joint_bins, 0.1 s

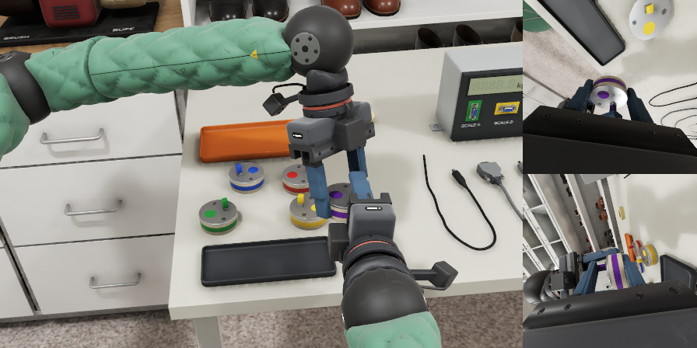R joints 96 -11 -103 81 -99 -10 -72, 617 599 117, -6 100 -8, -4 -8 -100, 44. L joints -34 87 48 111 -75 89 -25, 599 604 109, 15 -29 -94, 73 68 -9, 59. Torso joints 439. Camera 552 14 585, -8 80 -59, 100 6 -5

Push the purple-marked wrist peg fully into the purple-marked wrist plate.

128 128 128 128 128 128 128 133 128 128 128 128 128 128 128 114 128
